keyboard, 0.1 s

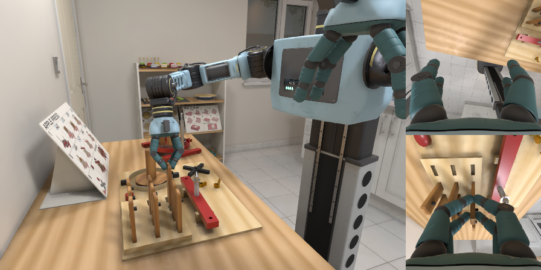R -101 281 659, 9 95 -28, 95 0 31, 0, tips 19 -7 130, 19 7 131, -19 10 131, -19 -13 131. L 195 45 325, 0 100 0, -51 0 86, 112, tips 19 66 131, 19 -66 131, -19 -66 131, -19 66 131. Base. Camera 1212, 0 28 96, 100 0 0

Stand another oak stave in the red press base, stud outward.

R> r19 w22 e3
